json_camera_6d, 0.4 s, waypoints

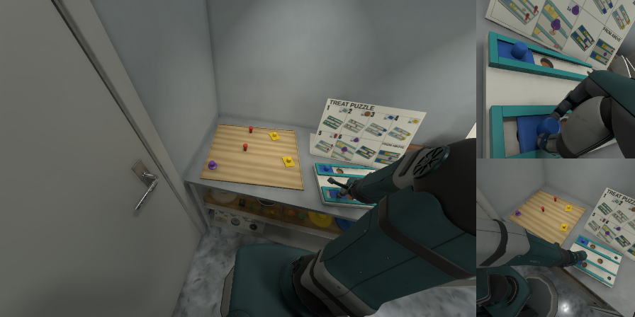R 448 152 693, -4 60 80, 74 -52 42, 10, tips 16 30 124, 15 65 126, 7 44 69. Base. Camera 678, 0 -65 -76
{"arm": {"position": [0.448, 0.152, 0.693], "rotation": [-0.670, -0.612, 0.421, 0.742, -0.521, 0.423], "gripper": 0.010, "thumb": [0.016, 0.030, 0.124], "index": [0.015, 0.065, 0.126], "middle": [0.007, 0.044, 0.069]}, "base": [0.000, 0.000, 0.000]}

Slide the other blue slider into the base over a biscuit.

{"arm": {"position": [0.426, 0.149, 0.694], "rotation": [-0.667, -0.630, 0.397, 0.742, -0.516, 0.429], "gripper": 0.000, "thumb": [0.015, 0.033, 0.123], "index": [0.016, 0.059, 0.124], "middle": [0.007, 0.044, 0.070]}, "base": [0.000, 0.000, 0.000]}
